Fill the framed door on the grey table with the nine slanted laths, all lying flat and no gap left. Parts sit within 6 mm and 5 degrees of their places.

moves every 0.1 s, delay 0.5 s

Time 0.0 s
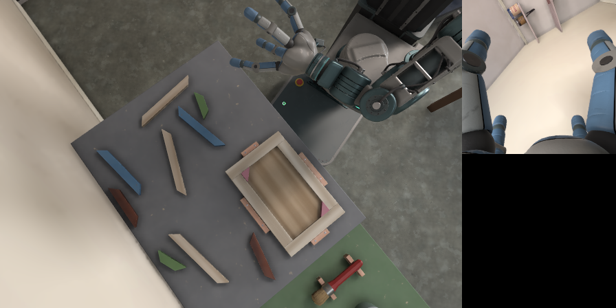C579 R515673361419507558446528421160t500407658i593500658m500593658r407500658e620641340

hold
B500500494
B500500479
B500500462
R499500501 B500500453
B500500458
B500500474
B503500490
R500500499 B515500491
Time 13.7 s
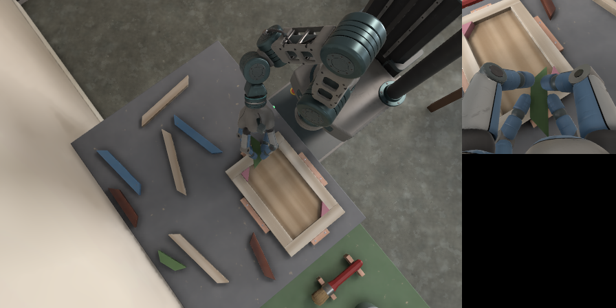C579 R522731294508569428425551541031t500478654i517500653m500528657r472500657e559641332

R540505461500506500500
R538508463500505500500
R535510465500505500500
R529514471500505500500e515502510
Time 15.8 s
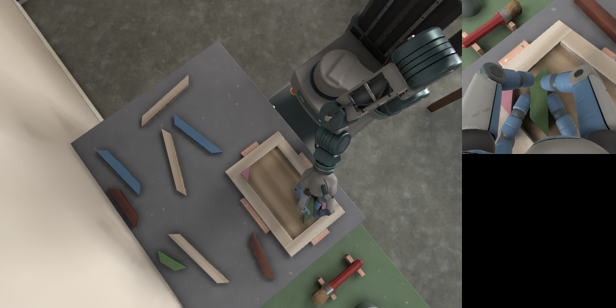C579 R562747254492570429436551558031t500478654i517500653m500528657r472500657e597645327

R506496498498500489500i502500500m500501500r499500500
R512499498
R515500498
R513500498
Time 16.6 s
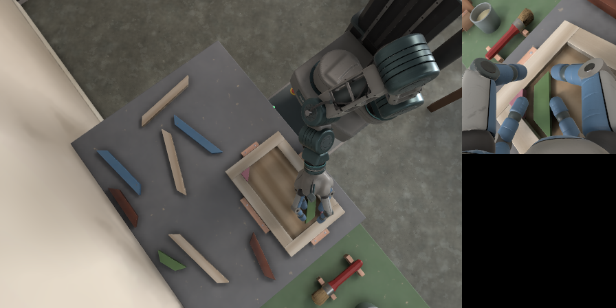C579 R565745252510567426452568555053t500464657i536500658m500537658r463500657e590647325

Rm500499500
hold
Rm500498500
Rm500498499
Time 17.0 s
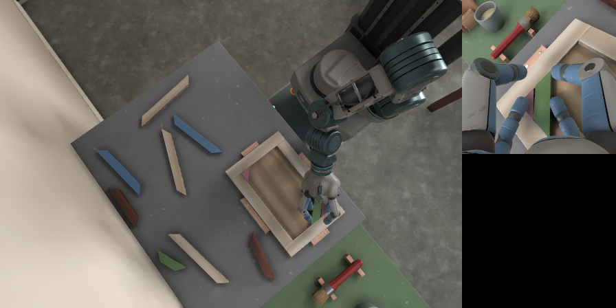C579 R568745252510567426452568555053t500464657i536500658m500537658r464500657e591646326

R498499500
R497495500
R496487500
R488483497500501500500m500501500
R475483492500503501500
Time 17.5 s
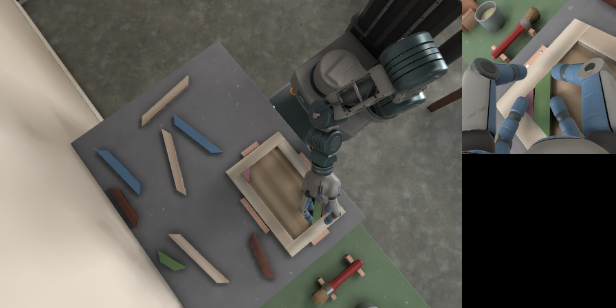C579 R569745252510567426452568555053t500464657i536500658m500537658r464500657e591646326

R461486487500504503500
R453490485499505504500
R449494484499505504500
R448497484499506504500e475510489
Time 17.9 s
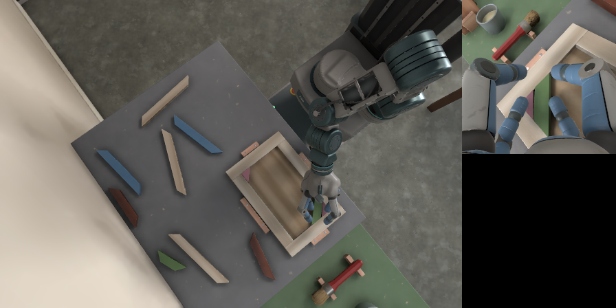C579 R567741252510567426452568555052t500464657i536500658m500535657r464500657e593645326

R448498484499506504500
R449498484499506504500
R447499483499506504500t500512500i488500500m500489501r512500500
R448500483499506505500
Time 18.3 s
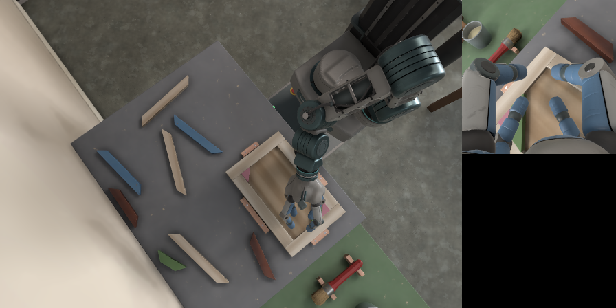C579 R550736246503567426453566558052t500464657i536500658m500536657r464500657e589645323

R449500484499506505500t500508500i489500500m500489500r511500500
R448500483499506505500t500504500
R448500483499505504500t500504499i495500498m500495498r504500498
R448500483500505504500t500501500i499500500m500499500r501500500e474518486
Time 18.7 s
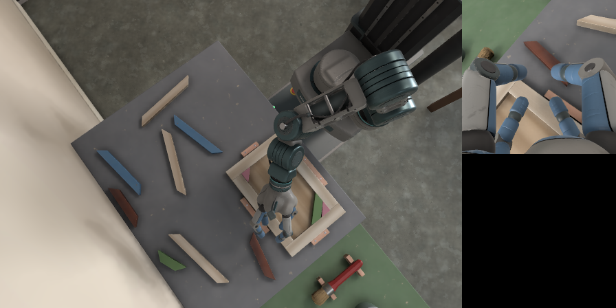C579 R528735238494566426454564561052t500465658i536500658m500536657r464500657e578649318

R448500484500506505500m500499500
R449500483500506505500
R448502483499506505500
R448503483499506504500
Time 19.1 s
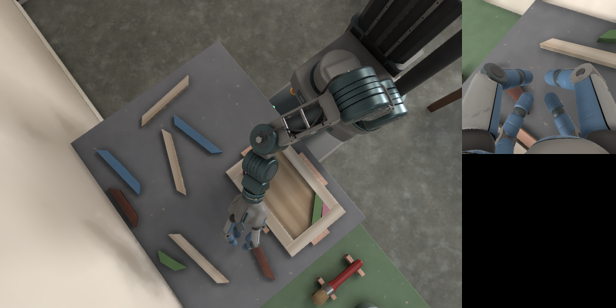C579 R506735231483565426455562564030t500475658i524500658m500525657r476500658e566654311

R451504484500505504500
R454505485500505504500
R460506487500504504500
R468507489500504503500e482520490
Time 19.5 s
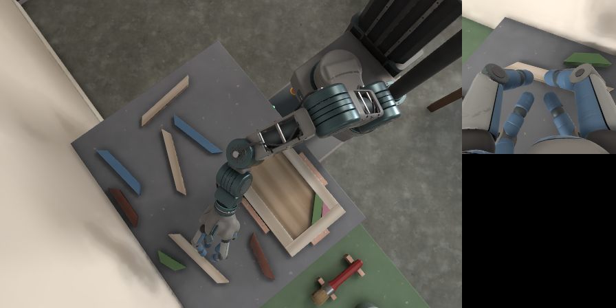C579 R483735223474564428457559568028t500476658i523500658m500523657r476500657e554661305

R478508493500503503500
R488509496
R495507498
hold
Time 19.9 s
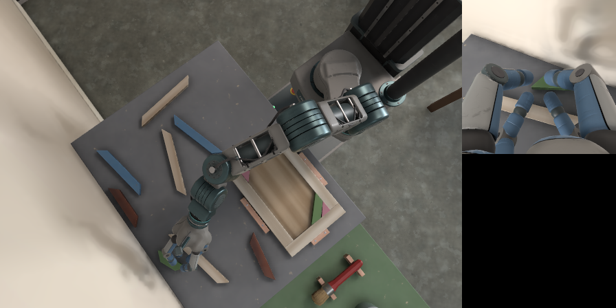C579 R463737216466563430459557571028t500476658i524500658m500523657r476500658e540669299

hold
hold
hold
R498504497
